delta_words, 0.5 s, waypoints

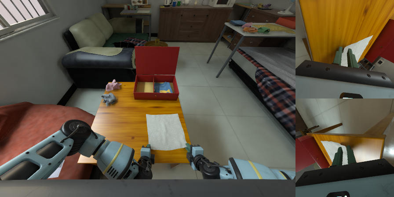R 249 662 164, -6 72 69, -1 69 -72, 15. L 5 661 156, 15 72 68, 0 -69 72, 17. Base. Head 0 50. Camera 1226, 0 77 64, 100 0 0

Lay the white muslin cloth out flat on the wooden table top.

R up 15 near 19 tipnear 2 open 4 L left 1 up 15 near 18 tipnear 1 open 3 B500500500
